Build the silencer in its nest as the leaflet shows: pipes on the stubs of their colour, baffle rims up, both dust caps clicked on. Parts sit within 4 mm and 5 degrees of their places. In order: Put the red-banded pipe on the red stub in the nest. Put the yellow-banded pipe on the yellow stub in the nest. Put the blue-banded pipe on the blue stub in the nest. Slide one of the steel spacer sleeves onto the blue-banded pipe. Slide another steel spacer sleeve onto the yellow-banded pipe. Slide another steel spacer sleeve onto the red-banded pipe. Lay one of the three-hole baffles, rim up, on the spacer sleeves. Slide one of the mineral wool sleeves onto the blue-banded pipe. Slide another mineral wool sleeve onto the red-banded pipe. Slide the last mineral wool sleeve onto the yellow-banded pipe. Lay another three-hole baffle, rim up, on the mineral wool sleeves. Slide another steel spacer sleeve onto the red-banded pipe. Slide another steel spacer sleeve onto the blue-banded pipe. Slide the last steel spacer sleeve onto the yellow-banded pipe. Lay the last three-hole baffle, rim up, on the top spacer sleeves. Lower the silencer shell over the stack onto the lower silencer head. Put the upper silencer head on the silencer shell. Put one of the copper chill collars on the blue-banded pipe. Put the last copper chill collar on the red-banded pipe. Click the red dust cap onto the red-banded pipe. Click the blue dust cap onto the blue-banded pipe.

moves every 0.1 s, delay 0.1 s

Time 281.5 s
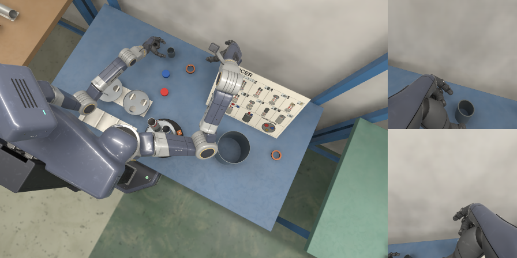C580 R523709364457576548574500568058t515497624i515596626m506544574r490540566l479539560e510732277 L461799414570571503505500400042t515492625i515415626m506456574r490459566l479461560e370773330

L515515501e514495502
L510511500e511496501
L504506499e506497501
hold
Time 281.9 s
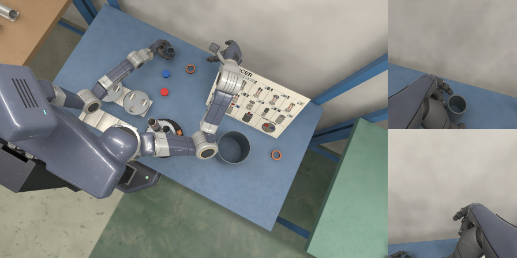C580 R523709364457576548574500568058t515497624i515596626m506544574r490540566l479539560e510732277 L467805415570571503505500400042t515492625i515415626m506456574r490459566l479461560e375771332

hold
hold
L499499500t500492500i500508500
Lt500488500i500512500
Lt500489500i500511500
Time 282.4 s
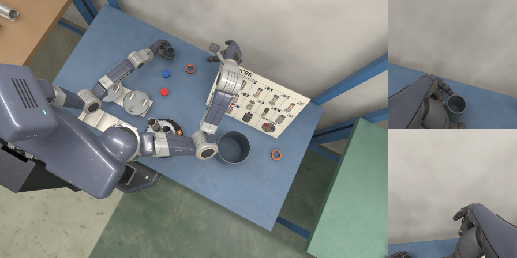C580 R523709364457576548574500568058t515497624i515596626m506544574r490540566l479539560e510732277 L467805415570571503505500400036t515488625i515419626m506456574r490459566l479461560e375771332

Lt500490500i500507500
Lt500493500i500506500
Lt500501499i500503499
Lt501495498i501510498m500500498r500500498l500500498
